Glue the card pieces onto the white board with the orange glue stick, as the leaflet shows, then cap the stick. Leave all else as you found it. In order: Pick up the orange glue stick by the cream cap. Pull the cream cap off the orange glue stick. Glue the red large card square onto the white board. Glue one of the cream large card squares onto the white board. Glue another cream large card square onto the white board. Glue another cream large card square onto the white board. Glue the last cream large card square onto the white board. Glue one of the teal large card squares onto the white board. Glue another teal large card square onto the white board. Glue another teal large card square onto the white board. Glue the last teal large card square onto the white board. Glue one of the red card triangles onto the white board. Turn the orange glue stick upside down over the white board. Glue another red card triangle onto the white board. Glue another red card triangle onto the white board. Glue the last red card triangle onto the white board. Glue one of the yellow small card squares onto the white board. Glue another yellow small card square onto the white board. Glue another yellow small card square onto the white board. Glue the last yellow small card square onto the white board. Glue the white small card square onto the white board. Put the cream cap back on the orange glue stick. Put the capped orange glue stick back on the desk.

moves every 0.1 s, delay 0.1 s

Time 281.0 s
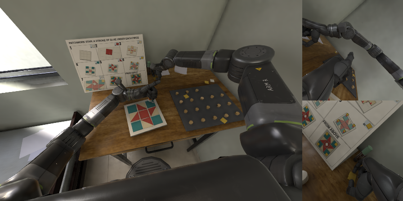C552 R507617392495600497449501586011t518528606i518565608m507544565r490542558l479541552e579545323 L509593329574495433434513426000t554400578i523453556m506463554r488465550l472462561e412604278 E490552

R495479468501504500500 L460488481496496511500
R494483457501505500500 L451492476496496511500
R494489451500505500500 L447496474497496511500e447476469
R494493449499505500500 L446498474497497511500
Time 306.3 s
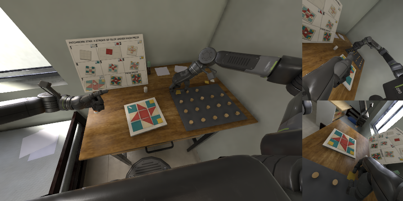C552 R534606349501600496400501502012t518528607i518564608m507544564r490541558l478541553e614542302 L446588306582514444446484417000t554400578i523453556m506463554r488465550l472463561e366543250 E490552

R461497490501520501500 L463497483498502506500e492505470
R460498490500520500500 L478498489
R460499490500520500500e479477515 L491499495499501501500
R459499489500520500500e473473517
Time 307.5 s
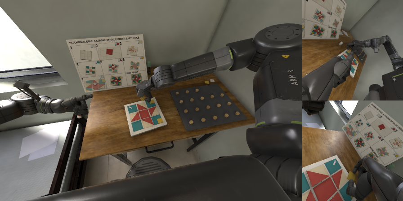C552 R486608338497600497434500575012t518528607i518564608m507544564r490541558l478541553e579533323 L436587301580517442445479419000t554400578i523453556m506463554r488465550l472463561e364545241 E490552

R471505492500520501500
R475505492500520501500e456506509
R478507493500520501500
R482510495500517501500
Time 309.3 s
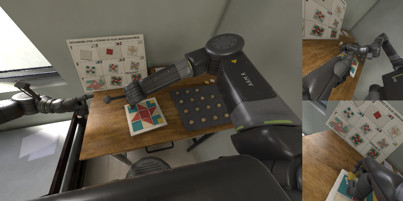C552 R471615334495600498468500595011t517528607i518564608m507544564r490542557l479541552e555540328 L437587301580517442445479419000t554400578i523453556m506463554r488465550l472463561e365545242 E490552

R500505493500502502500
R499511488499504503500
R500512490499504502500
R501508496
R501504499 L502498500
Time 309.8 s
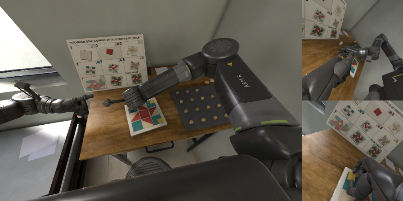C552 R471618331492600498472500596011t517528607i518564608m507544564r490542557l479541552e554544328 L437587301580517442445479419000t554400578i523453556m506463554r488465550l472463561e365545242 E490552

Rt500502499i500496499
Rt500501500i500499500
R501498499t500499500i500501500 L501499499
Rt500498500i500502500
Rt500497500i500503500
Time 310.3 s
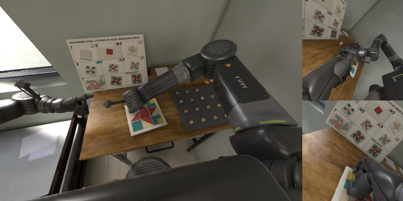C552 R471619331493600497472500596013t516527607i518565608m507544564r490542557l479541552e554544328 L437587301580517442445479419000t554400578i523453556m506463554r488465550l472463561e365545242 E490552

Rt500496500i499505500m500499504r500499502l500499502
Rm500500506r500499504l501498503
Rm500499507l501497503
Rm500500506l501498503
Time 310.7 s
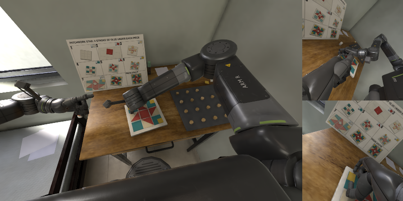C552 R471619331492600498472500596019t516523607i517570608m507544570r490541561l479539555e554544328 L437587301580517442445479419000t554400578i523453556m506463554r488465550l472463561e365545242 E490552

Ri500500499r500500502l500500502
R501498499t501503499i501496499m500500503r500499505l500501504
R500497499t501509500i501491500
R499497498t501512499i501488500
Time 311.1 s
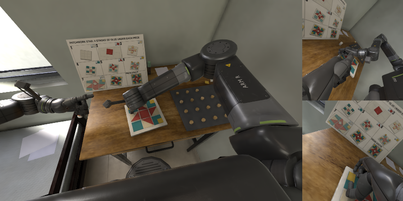C552 R470619331492600497472500596014t517526607i517566608m507543574r490540565l479539559e554544328 L437587301580517442445479419000t554400578i523453556m506463554r488465550l472463561e365545242 E490552

Ri500495500
Rt500506500i501495500
R501503499t500495500i500498499
R501505499t500495499i501495498m500500497r500500498l500500498e497502500
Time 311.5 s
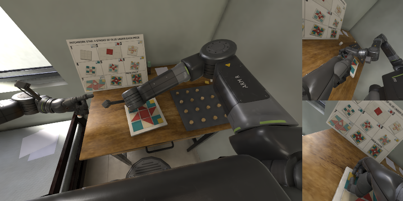C552 R470619331492600498472500596001t517535607i518559608m507543574r490540566l479539560e553544328 L437587301580517442445479419000t554400578i523453556m506463554r488465550l472463561e365545242 E490552

R501504499t500498500i500499500m499500500r500501500l501500500e497500500
Rt500502501
Rr500500501l500500501
Rt500504501
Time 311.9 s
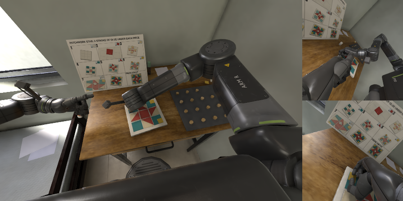C552 R470619331492600498472500596001t517534606i519557607m506543574r490541566l479539560e553544328 L437587301580517442445479419000t554400578i523453556m506463554r488465550l472463561e364545242 E490552

Rt500501500i500498500m500501500l500500499
R501498499t501502499i501496499m500500497r500500497l500500497
R501490499l501500497
R506483501500502500500t500502499m500500497r500500497
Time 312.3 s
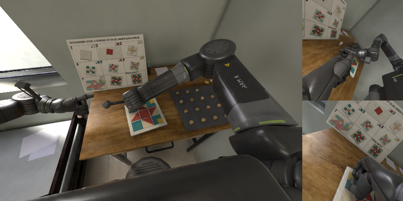C552 R470619331493600497472500596000t518536605i519555607m506543572r490540564l479539558e553544328 L437587301580517442445479419000t554400578i523453556m506463554r488465550l472463561e365545242 E490552

R515480505500506500500t499500501i499503501m500500502r500500502l500500502
R523484508500511500500t499494501i498510501r500500502l500500502 L513499496501500499500
R527489510499516499500t499488502i497515501e514491499 L532500492502500498500
R531492512499518499500t499487502i498514501r500500501l500500501e512492498 L547501489502500495500
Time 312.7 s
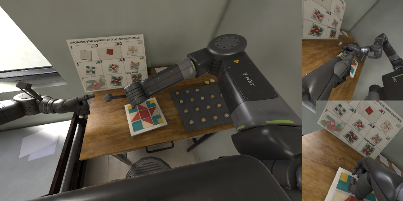C552 R476613333492600498482500598003t517534606i518560607m506543573r490540565l479539559e557540328 L440588301580516442445480419000t554400578i523453556m506463554r488465550l472463561e365545242 E490552

R535493514500519499500i499509500m500500501e517494498 L553501488503499493500
R540493516500520499500t500496500e521495497 L555501487503499492500
R543494517499520498500e524495496 L556500486504499491500
R547494519499520498500t500499499e529497495 L556501486504499491500
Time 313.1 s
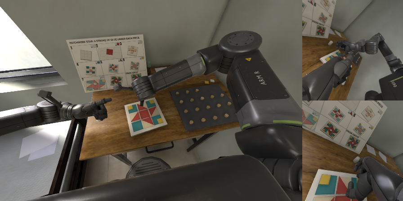C552 R492610340493600499512502599019t517523607i517571607m506543574r490540566l479539559e567537326 L463588295581510443444491418000t554400578i523453556m506463554r488465550l472463561e366549250 E490552

R551495520500520499500e532499493 L556501487504499491500
R553496521500520499500e533499491 L556502487504499490500
R554497522500520499500e534498489 L556504487504499489500
R554497523500519499500e533500488 L550507488504499489500
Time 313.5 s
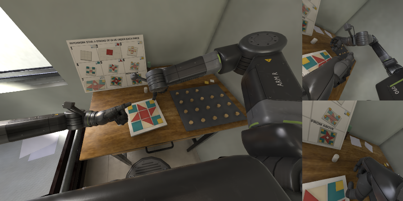C552 R512609349495600500540502592020t517522606i517572607m506543574r490540566l479539559e581537323 L485589291582501443443503418000t554400578i523453556m506463554r488465550l472463561e371561261 E490552

R554496522500518499500e534499486 L540510490505499489500
R554497522500518499500e530501486 L526511493504498492500
R554498522500518499500e527502486 L513507496
R553498521500518499500e525501486
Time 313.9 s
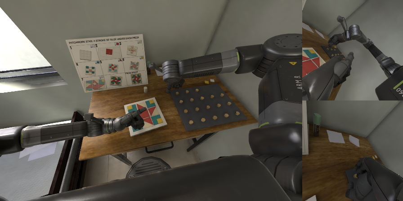C552 R531608358495600501559502581020t517522606i517572607m506543574r490540566l479539559e591537318 L496592288583495444445513418000t554400578i523453556m506463554r488465550l472463561e376573266 E490552

R553499521500518499500
R553499522501519499500
R554499523501519499500
R553500522501519499500e513503491
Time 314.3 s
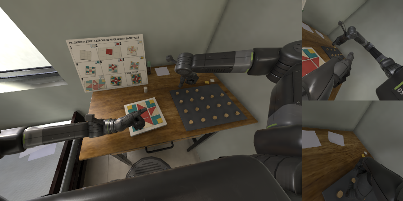C552 R556608368497600502580501560020t517522606i517572607m506543574r490540566l479539559e602539312 L497592288583495445445513417000t554400578i523453556m506463554r488465550l472463561e377575266 E490552

R552500522501520499500e511502492
R550500521501520500500e506503496
R548501519501520500500e503503498
R545502518501520499500
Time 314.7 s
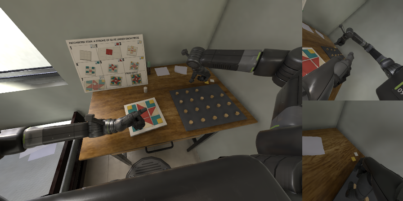C552 R576608377498600504593501536020t517522606i517572607m506543574r490540566l479539559e605540310 L496592288583495445445513417000t554400578i523453556m506463554r488465550l472463561e377575266 E490552

R541502516501520499500
R536502515501520500500
R532503513501519500500
R528505511501517500500
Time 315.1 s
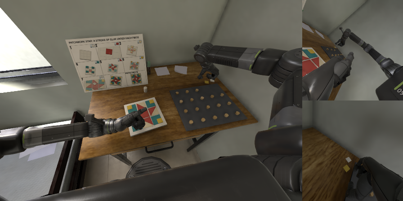C552 R592610384499600505600501509020t517522606i517572607m506543574r490540566l479539559e603542311 L496592288583495445445513417000t554400578i523453556m506463554r488465550l472463561e377575266 E490552

R524506510501514499500
R517506507501510499500
R508503503
R502500500
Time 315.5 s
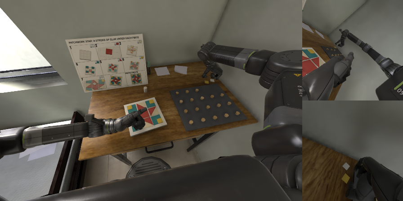C552 R599612387500600505600500495020t517522606i517572607m506543574r490540566l479539559e600545313 L496592288583495445445513417000t554400578i523453556m506463554r488465550l472463561e377575266 E490552

R500498499500500500500
hold
hold
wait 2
L499499499
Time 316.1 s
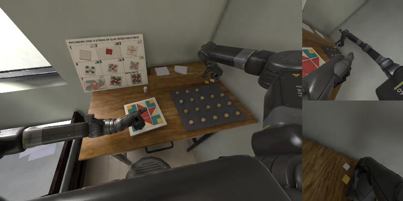C552 R599612387500600505600500494020t517522606i517572607m506543574r490540566l479539559e600545314 L496592288583495445445513417000t554400578i523453556m506463554r488465550l472463561e377575266 E490552

R498498498 L498499498
hold
hold
hold
R499512499
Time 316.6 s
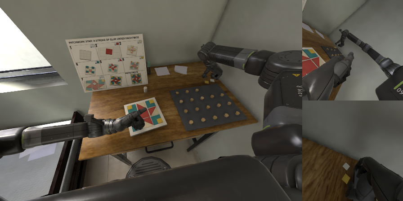C552 R599612387500600505600500494020t517522606i517572607m506543574r490540566l479539559e600545314 L496592288583495445446513417000t554400578i523453556m506463554r488465550l472463561e376574265 E490552

R498524499e494509505
R498526499
R498517500
R499510500501501500500 L499500499
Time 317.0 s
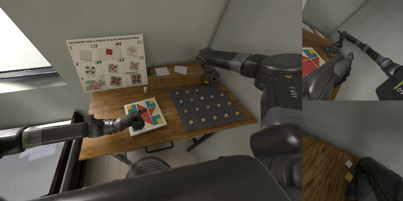C552 R599621387500600505600500494020t517522606i517572607m506543574r490540566l479539559e598549315 L496593288583495445445513417000t554400578i523453556m506463554r488465550l472463561e377575265 E490552

R499505499
hold
Rt500503500i500498500 L499500499
R500499499t500505500i500496501 L498504499500500499500
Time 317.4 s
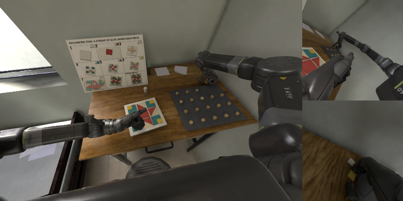C552 R598624388500600506600501493020t517522606i517571607m506543574r490540566l479539559e598550315 L496593288583495445445513417000t554400578i523453556m506463554r488465550l472463561e377575266 E490552

Rt501505500 L498508498500501499500
Ri501495500 L498508498
Ri501495500 L499505499
Rt500501500i501495500 L497502500
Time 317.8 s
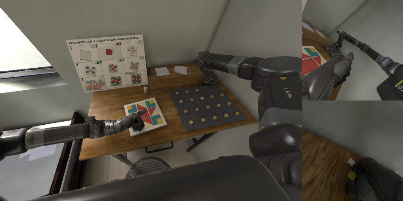C552 R599624388500600506600500493012t517527606i517567608m506543574r490540566l479539559e598550316 L495595288583494444445513418000t554400578i523453556m506463554r488465550l472463561e377576266 E490552

Rt500502500i500495500 L494501502
R499495499t500499499i500499499 L491501503
R499491499t500502498i500497498m500500497r500501498l500500498 L490501504
R499485499t500503498r500500497l501500497 L490501504
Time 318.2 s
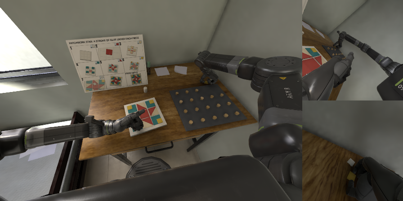C552 R598623388500600506600501493012t517527606i518564608m506543574r490540566l479539559e598549316 L493596288582495444445514418000t554400578i523453556m506463554r488465550l472463561e376575265 E490552

R499482499t500504499i500496499m500500497 L491501504
R499486499m500500497r500500497l501501497
Rm500500497r500500497
Ri501495498m500500497l500500498
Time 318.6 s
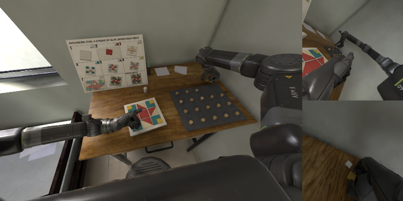C552 R598618388500600506600501493011t518528607i517565608m506543571r490540563l479539556e599548315 L491596290582494444445514418000t554400578i523453556m506463554r488465550l472463561e376574265 E490552

Rm500500497r500500497l500500498
hold
R499498499m500500497l500501498
Rm500501498r499501499
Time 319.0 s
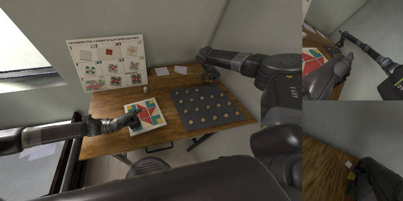C552 R598618388500600506600501493011t518528607i518564608m506543566r491540559l479540553e599548315 L491596290582494443445514418000t554400578i523453556m506463554r488465550l472463561e376574265 E490552

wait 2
Rm500501499r500501499l500501500
R496496497500498500500 L497498500
R489491492500495499500 L496493500
R483487487500490499500 L493487500499500502500
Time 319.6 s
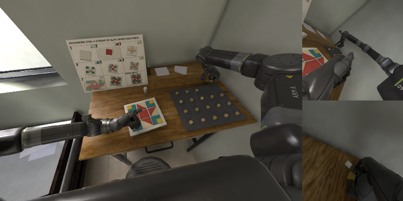C552 R598617387500600506600500495012t518528607i518565608m506545564r490542558l478541552e600547314 L491595290583495444445513418000t554400578i523453556m506463554r488465550l472463561e375573264 E490552

R480488484499486499500e513488489 L487483502497500506500
R479491482499482500500e513490490 L477485507496500510500
R475493481499481500500e513492489 L466490512495500513500
R471494480499481500500e511493490 L458495516495500514500
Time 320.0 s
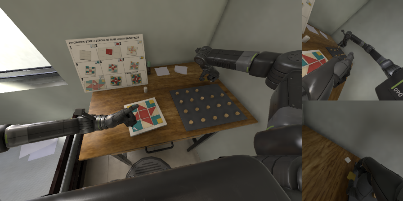C552 R590613381500600505599499516012t518528607i518565608m506545564r490542558l478542552e606542309 L484590292583500444444505417000t554400578i523453556m506463554r488465550l472463561e370560261 E490552

R468495478499481500500 L454498518495501513500
R466495476499481500500 L454500518495501513500
R464494473499481500500 L454500517495501512500
R462495472500481500500 L458500515496501511500
